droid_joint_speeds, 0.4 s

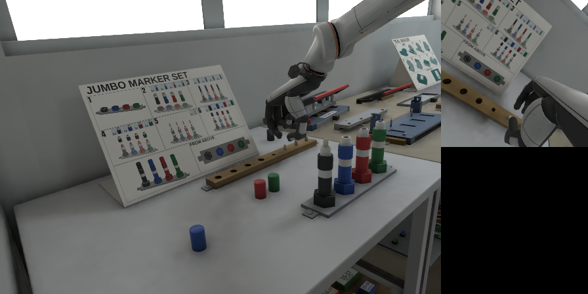R joints -2 19 95 0 35 -24, 731 64 896, 0 0 -100, 98 18 -1, 10, tips 24 44 154, 25 89 156, 9 62 105, -14 58 93, -31 56 84. Torso joints 376. Base. Camera 60 553 1167, 87 -37 -32, -42 -90 -10

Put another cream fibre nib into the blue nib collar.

[0.00, 0.04, 0.05, 0.05, -0.09, 0.00, 0.92, 0.000, 0.000, 0.000, 0.000, 0.000, 0.000, 0.000, 0.000, 0.000, 0.000, 0.000, 0.000, 0.000, 0.000, 0.000, 0.000, 0.000, 0.000, 0.000]
